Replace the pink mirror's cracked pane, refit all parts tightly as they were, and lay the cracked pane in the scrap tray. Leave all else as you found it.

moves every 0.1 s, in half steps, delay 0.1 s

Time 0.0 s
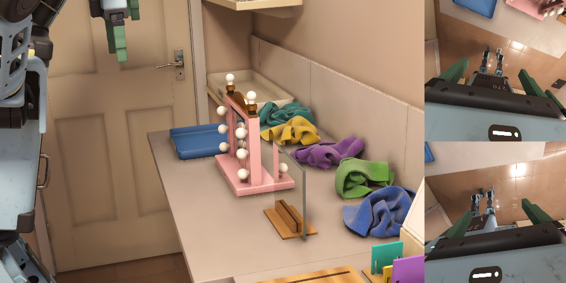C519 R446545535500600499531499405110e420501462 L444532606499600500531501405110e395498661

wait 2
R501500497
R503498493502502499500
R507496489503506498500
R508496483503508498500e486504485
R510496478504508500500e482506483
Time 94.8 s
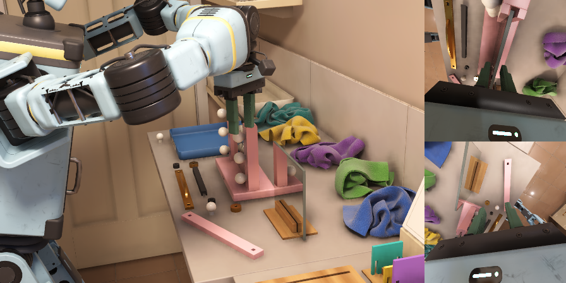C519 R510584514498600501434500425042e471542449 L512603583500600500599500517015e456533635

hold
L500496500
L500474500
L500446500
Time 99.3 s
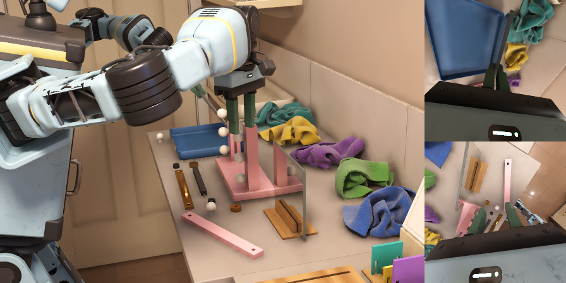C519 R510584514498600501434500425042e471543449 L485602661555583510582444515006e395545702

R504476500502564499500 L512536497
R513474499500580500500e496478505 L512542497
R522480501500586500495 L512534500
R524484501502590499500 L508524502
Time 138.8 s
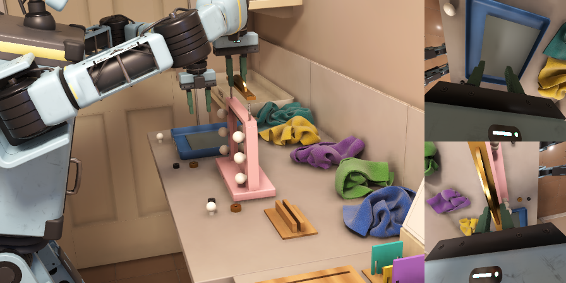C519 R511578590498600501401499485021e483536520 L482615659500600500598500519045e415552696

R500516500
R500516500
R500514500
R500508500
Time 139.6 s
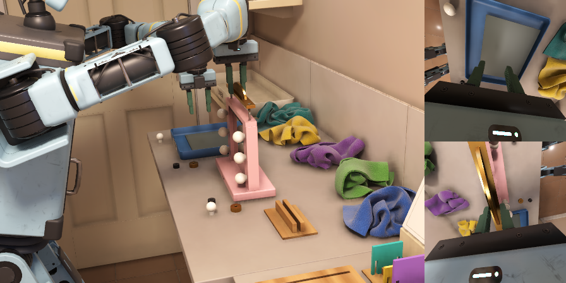C519 R511583590498600501401499485021e484538519 L482615659500600500598500519045e415552696

R502514499505500511500
R500512500502500503500
R500512500
R502512499
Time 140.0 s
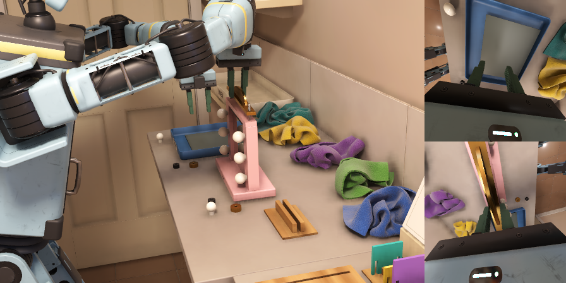C519 R511586590492600505401492485021e485541518 L482615659500600500598500519045e415552696

R502514499
R500512500
R500508500
hold
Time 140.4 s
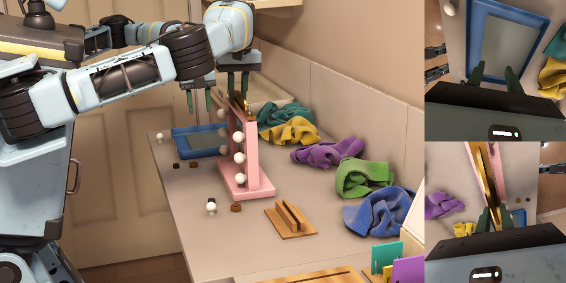C519 R511589590492600505401493485021e485542518 L482615659500600500598500519045e415552696

hold
hold
R500504500498500497500
R500508500496500493500
R498510501495500492500
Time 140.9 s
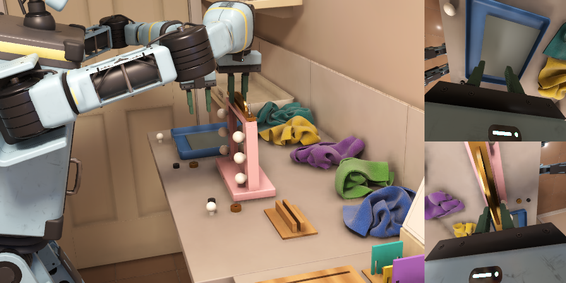C519 R511590590493600504401494485021e485542518 L482615659500600500598500519045e415552696

R498510501495500492500
R498508501
R500506500
R500506500500500500500
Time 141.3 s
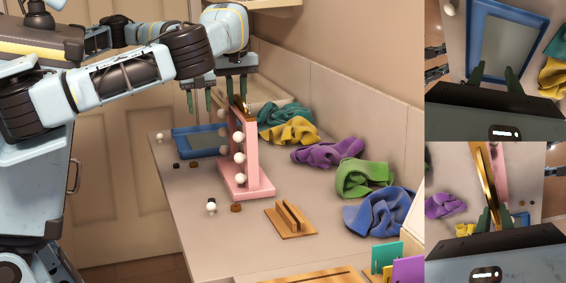C519 R511591590498600501401498485021e485542518 L482615659500600500598500519045e415552696

hold
hold
R500506500500500500516
hold
hold
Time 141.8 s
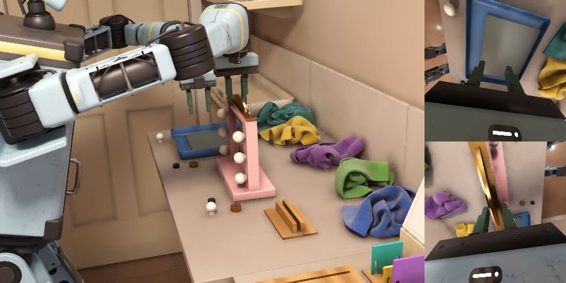C519 R511592590498600501401499485037e485542518 L482615659500600500598500519045e415552696

hold
R500494500 L497502495500498500500
R499466498 L488510470500492500500
R495436492500496500500 L477520441500484500496
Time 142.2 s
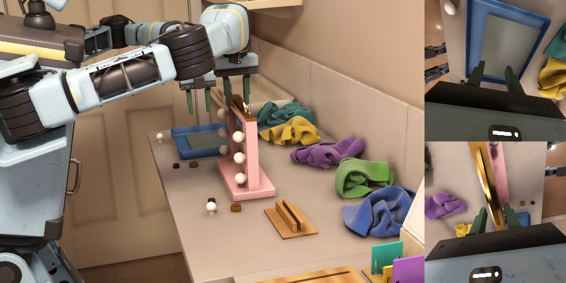C519 R511591590498600501401499485037e485542518 L481616658500600500598499521045e415552696

R482426464500476500500 L467530417498476501500
R467440433498452501500e502464428 L460536402498470501495e533504482
R459480412500436500500 L457536394500466500500e544502472
R455524405501428502500 L459534396500466500500
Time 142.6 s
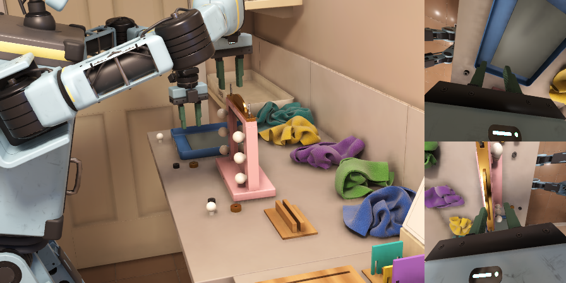C519 R506577580499600501408500461037e484535510 L474622639500600500592500539037e420553694

R458562413499422503500 L459536401498468501500
R464588428498420501500 L463534407498470501500
R469600439498418501500 L472526428498478501500
R472602447498420501500 L479516452498488501500
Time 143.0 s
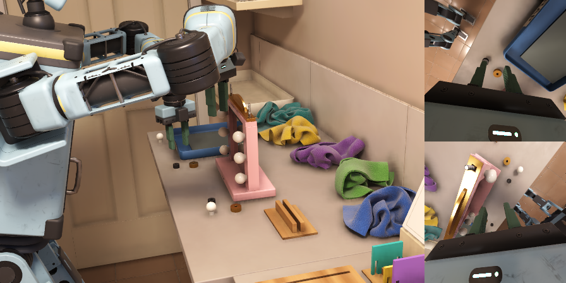C519 R496594561499600501452500412037e487545485 L465630616500600500580500560037e434557684

R475606452500422500500 L489508474
R477608456501426502500
R480606465500432500500e494552464
R487600475500442500500e495544477
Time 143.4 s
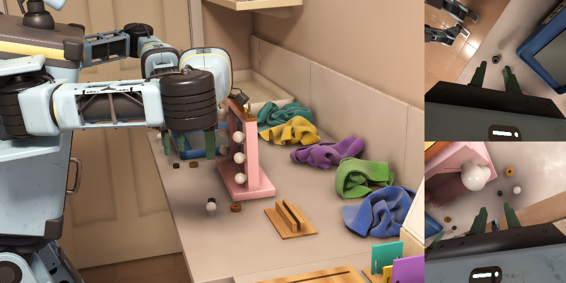C519 R492615552499600501501501400037e486556477 L463631613500600500579500562037e436558682

R494578487500462500500 Le502492499
R497556495500480500500
R500528500500492500500
R500510500500498500500
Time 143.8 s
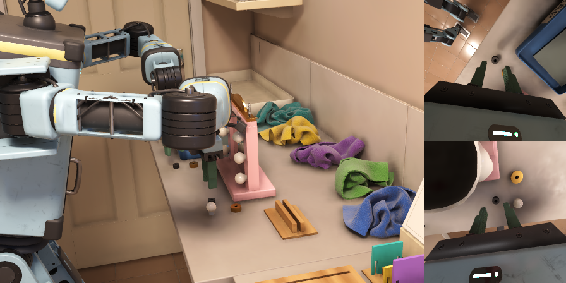C519 R490631550499600501526501403037e485564474 L463631613500600500579500562037e436557682

hold
hold
R500524500 L500526500
R500548500 L501550502
R499554498 L501556502
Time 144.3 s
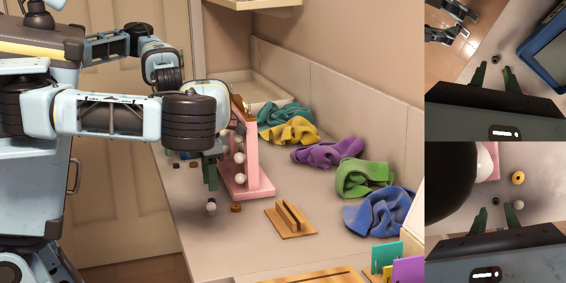C519 R490635550499600501526501403037e485568474 L463635613499600500579501562037e437560682

R502542499 L502542499
R500524500 L500524500
hold
hold
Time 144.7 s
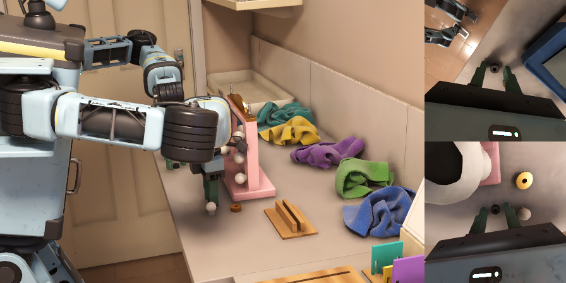C519 R490642549499600501526501403037e485571475 L463643613499600500579501562037e437564682

R500500500500500500463 L500500500500500500463
hold
hold
hold
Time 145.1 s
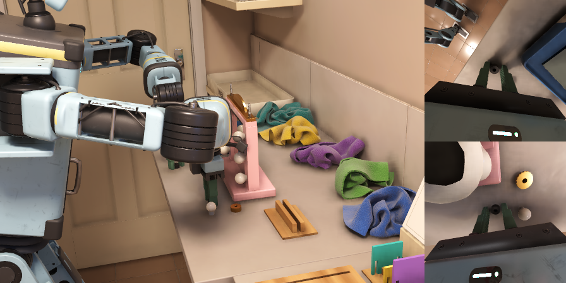C519 R490642549499600501526501403021e485571475 L463643613499600500579501562018e437564682

R500496500 L500496500
R500476500 L500472500
R500450500 L500444500
R500418500500506500500 L499410498500492500500e492446505
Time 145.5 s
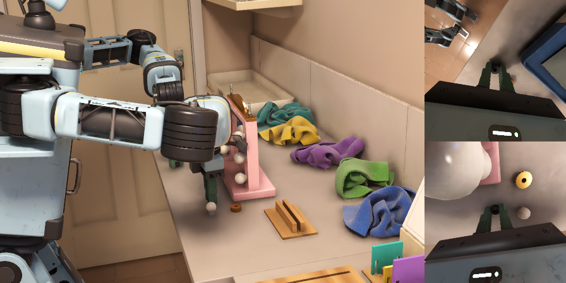C519 R490638549499600501526501403018e485568474 L464638613500600500579500562018e436561682

R499398498500514500500 L502386499500482500500e489434505
R502382499500520500500 L509374499500476500500e488432503
R504382500498524501500 L521376499501474502500e494436494
R507378500498524501500 L538376497501472502500e502438485
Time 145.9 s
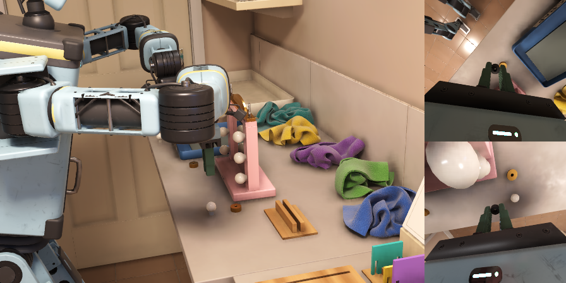C519 R490619549500600502517502401018e485559473 L464617613500600500571500570018e434550683

R510380501500524500500 L551382494501472502500e508442476
R515382502500524500500 L562388494500472500500e513448468
R525380506500524500500 L571390493500472500500e518450461
R545396512500524500500 L586406494500474500500e526458451
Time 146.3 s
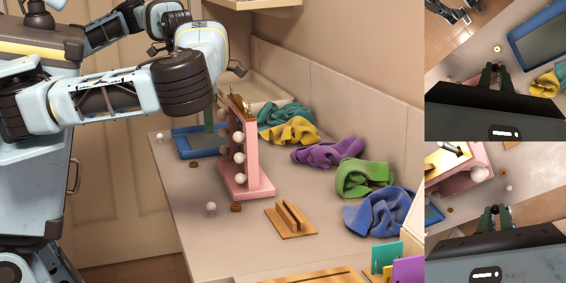C519 R493588550500600501496501400018e483542475 L477587612500600500552500585018e437534676

R570418518500522500500 L601426491500476500500e536466437
R590452524500516500500 L612456491502480499500
R593492524500512500500 L609490493502486499500
R568518519499506498500 L579516495501492497500
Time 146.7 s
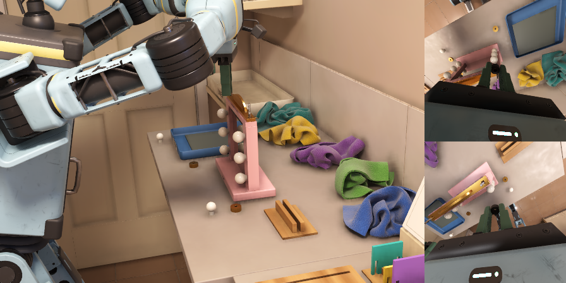C519 R509573554499600502482501402018e485537485 L499574610498600500537500593018e446530661

R534528509 L541528498
R510522505 L514522500
R501508502 L503508501
hold
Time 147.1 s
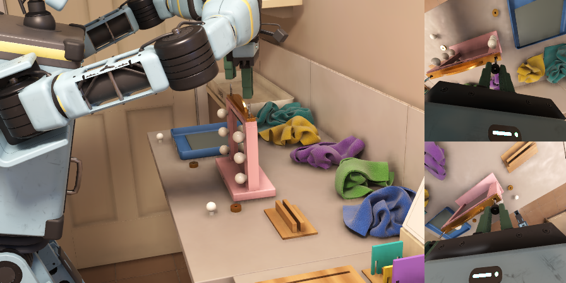C519 R516578556499600501480501402018e486539487 L507578609500600500535500594018e449532658

hold
hold
hold
R500506500 L498508501
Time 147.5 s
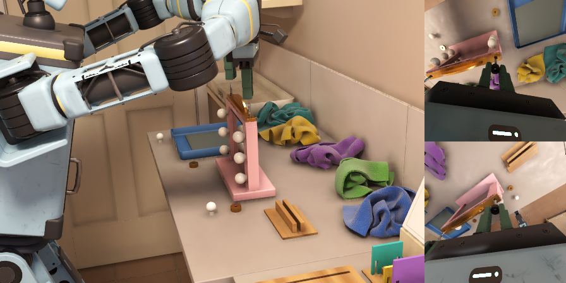C519 R516578556500600501480501402018e486539487 L507578609500600500535500594018e449532658

R501514497 L498516504
R501516497 L499518503
R500514500 L500514500
R500512500 L499512498
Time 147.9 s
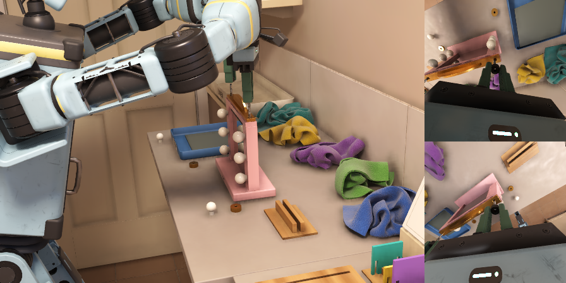C519 R516580555500600501480501402018e486541487 L507581610500600500535500594018e449534659

R500512500 L500512500
hold
hold
L500500500500500500500
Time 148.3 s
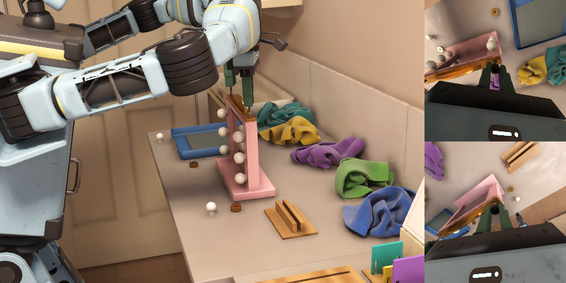C519 R517582555500600501480501402018e486541486 L507583610500600500535500594018e449535659

hold
R500500500
R500508500502500503500 L501506502498500501500
R500516500503500505500 L501514502495500503500
R502520499503500505500 L503520501495500503500
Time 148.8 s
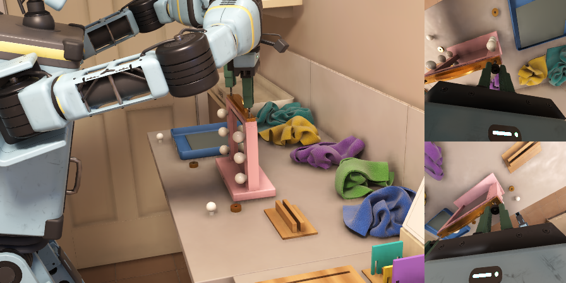C519 R517583555498600502480502402018e486542486 L507584610499600499535501594018e449535659

R502518499503500505500e501506494 L504520502495500503500
R502518499 L502520503
R500518500 L502520503
R500518500498500497500 L503518501505500497500
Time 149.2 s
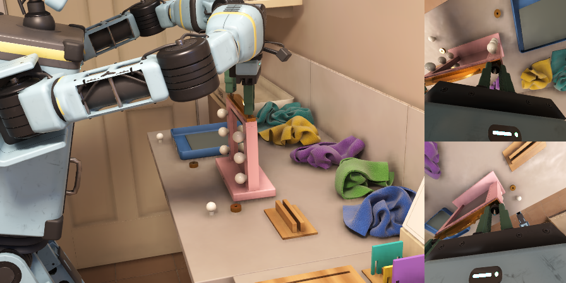C519 R517588555496600504480503402018e487544485 L507588610497600496535505593018e449538661

R500516500493500493500 L503516501508500495500
R498508501 L501510502
L501504502502500496500
hold
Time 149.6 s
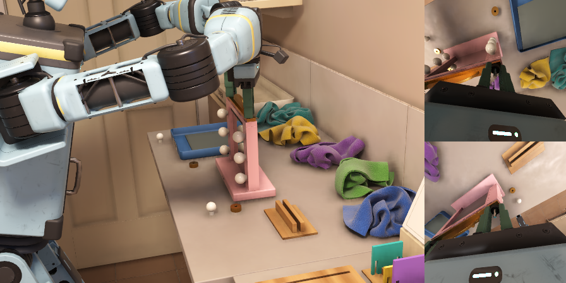C519 R517589555500600501480501402018e487544486 L507590610499600500536501593018e449538660

hold
R500506500500500500519 L503504501500500500519
hold
hold
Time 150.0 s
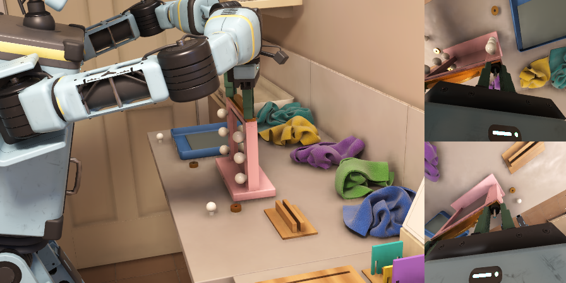C519 R516590555500600501480501402036e487544485 L507590609500600500536500593034e449538660

hold
R499496503 L500498504
R499466498500502500500 L495468503501498502500
R495436489503508501500 L484434501500494500500
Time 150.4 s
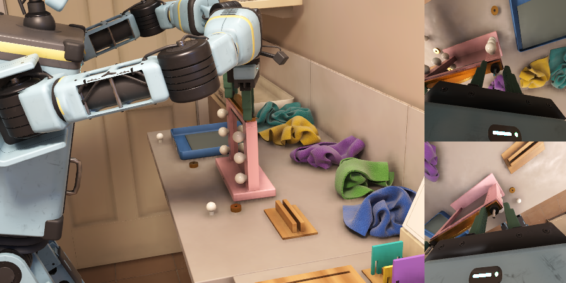C519 R516587555499600501480501402037e486543485 L507588610499600500535500594037e449537660

R475434457513528501503 L446430503500478500500
R457460428524550504505 L408460508500462500505e451460550
R456510422530564507500 L398510507500452500500e450482560
R462562436532568513500 L410560507498448501507e463510554
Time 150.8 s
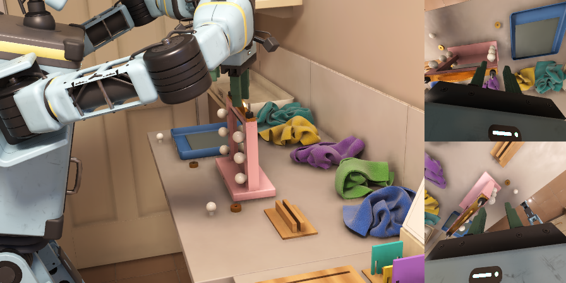C519 R509579542500599517449515415042e480543465 L490579611501600500511499599042e440530669

R477602467532570520500 L434602508499444503500
R491612494533572522500e464564431 L459616507499444503500
R496620505533570526500e466562446 L472624504498444501500
R497616507532566529503e471562457 L475622502498446501500
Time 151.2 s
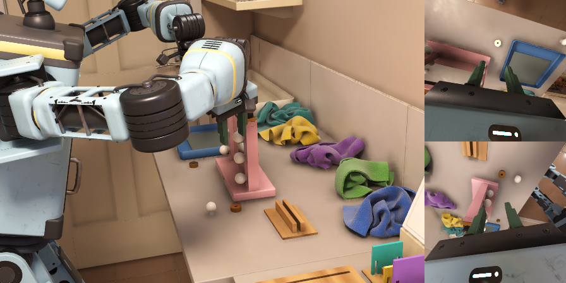C519 R506603539500591541411518459042e472557448 L480603613500600500468500595044e438538676

R497616507529558531500e475562468 L479622501500450500500
R499606506525548529500e480554479 L487610501500458500500
R500582504517532520500 L494586501500472500500
R499560503510518512500 L497564502500484500500
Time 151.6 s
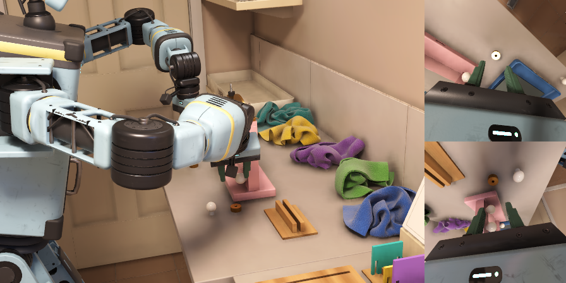C519 R505624539499583556400503494045e468567444 L476625613500600500442500582044e440546677

R501528502 L500530500
R499510498 L500510500500498500500
hold
hold
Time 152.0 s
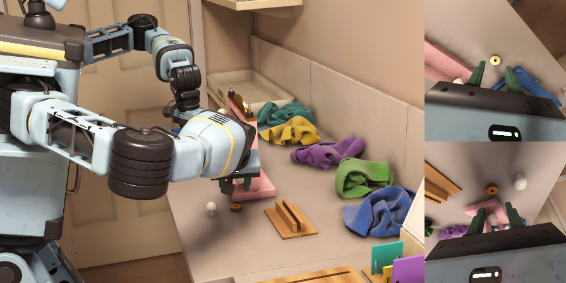C519 R505629540499581559400500499045e467571443 L476631613500600500438500579044e441551677

R500526500 L500526500
R498550501 L500550500
R498554501 L501554502
R500542500500500500500 L503542501
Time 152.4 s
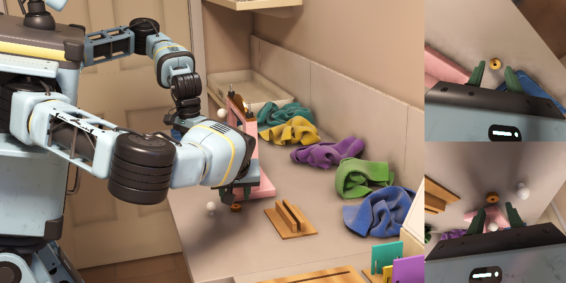C519 R505637540499581558400500499045e467574444 L476639613500600500438500579044e442556676

R500524500 L500524500
hold
R500500500
hold
R500500500500500500460
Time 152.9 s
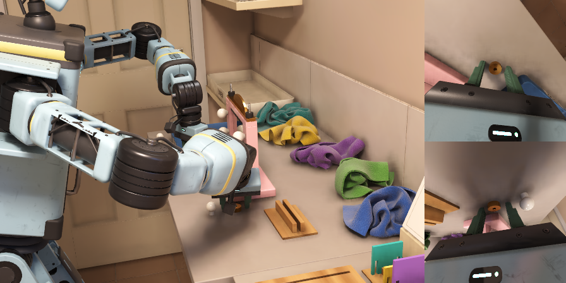C519 R505641540499581558400499499045e468576445 L476642613500600500438500579044e443557675

R500500500500500500460
R500500500500500500462
hold
R500496500
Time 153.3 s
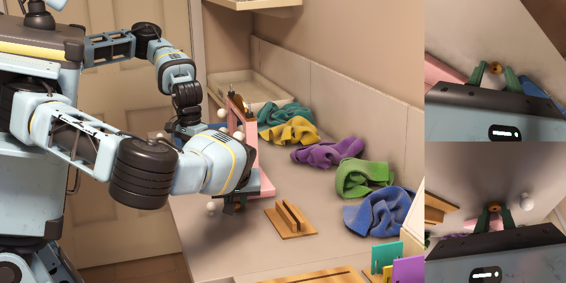C519 R505641540499581558400500499025e468576445 L476642613500600500438500579044e443557675

R500480500
R500462500
R501450497
R505452492500498500500
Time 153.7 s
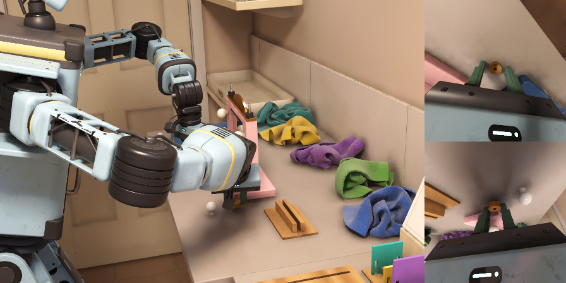C519 R505636540499581558400500499025e467574444 L476642613500600500438500579044e443557675

R512488481500488500500
R520528471500480500500
R514544477501482502500e504512510
R504542491500490500500
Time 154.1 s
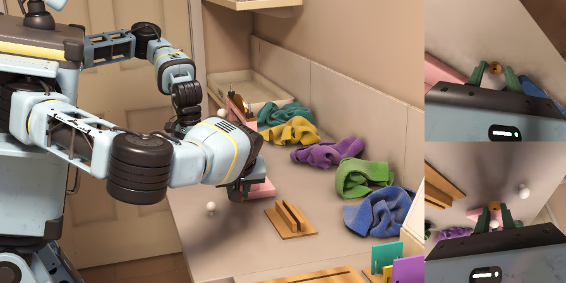C519 R508635535493581558401499489025e467574444 L476643613500600500438500579044e443557675

R500532500499496498500
R498524501
R502508499
hold
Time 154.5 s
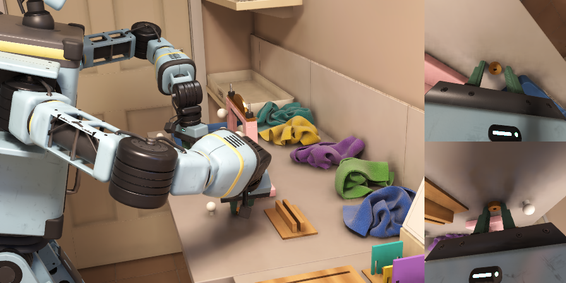C519 R508641535492581558401500486024e467576445 L476642613500600500438500579044e443557675

hold
R500504500500500500520
hold
hold
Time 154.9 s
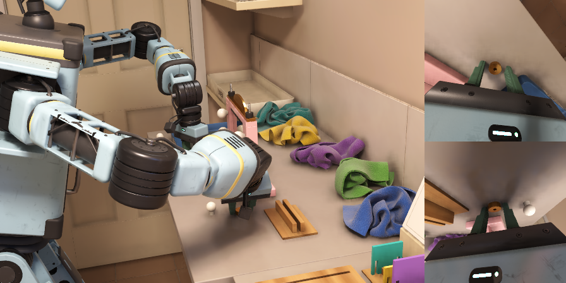C519 R508641535492581558401500486044e467576445 L476642613500600500438500579044e443557675

hold
R497498499499498498500
R497478499499482494500
R499454498498464485500
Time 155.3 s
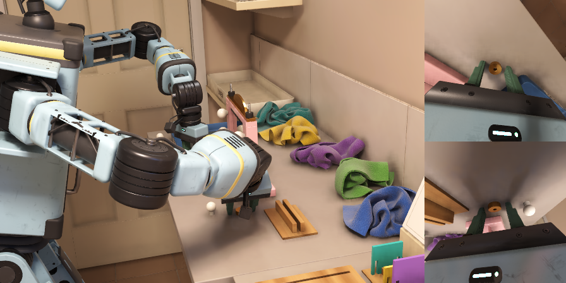C519 R508639534490582557402502481044e468575445 L476642613500600500438500579044e443557675

R498446497493442474500
R497450495488422465500
R500452493481414462500
R501456494474412462500e534460540
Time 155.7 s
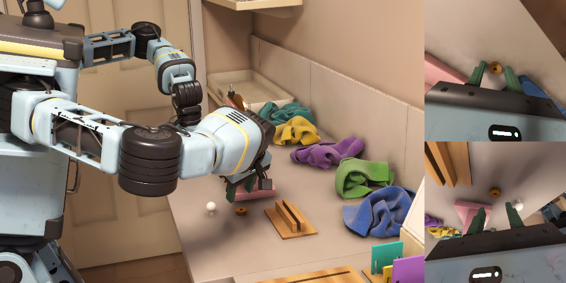C519 R507628533484589542429519432044e472570449 L476642613500600500438500579044e443557675

R502478499467414462500
R504504502462420462500
R504526500464436468500
R505536497471452476500
